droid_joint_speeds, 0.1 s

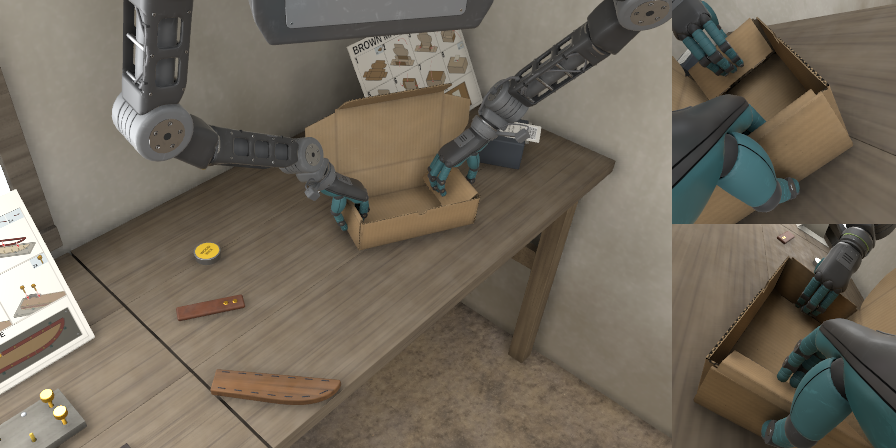R joints 7 60 -69 88 -73 31 72, 209 -287 56, 0 0 -100, -10 100 0, 44, tips 15 19 124, 21 76 125, 4 79 125, -12 76 121. L joints -4 18 -62 79 34 -29 -45, 175 -36 16, 1 0 -100, -10 100 0, 5, tips 15 -36 123, 20 -55 124, 4 -57 124, -13 -56 122. Torso joints 651. Base. Camera -913 240 966, 74 -17 -65, -21 -98 1

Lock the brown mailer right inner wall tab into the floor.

[0.10, -0.07, -0.12, -0.06, -0.30, -0.06, 0.30, 0.68, -0.001, 0.024, -0.009, 0.000, -0.018, 0.000, 0.000, -0.014, -0.010, 0.000, -0.011, 0.000, 0.00, 0.00, 0.00, 0.00, 0.00, 0.00, 0.00, 1.00, 0.000, 0.000, 0.000, 0.000, 0.000, 0.000, 0.000, 0.000, 0.000, 0.000, 0.000, 0.000, 0.000, 0.000, 0.000, 0.00]
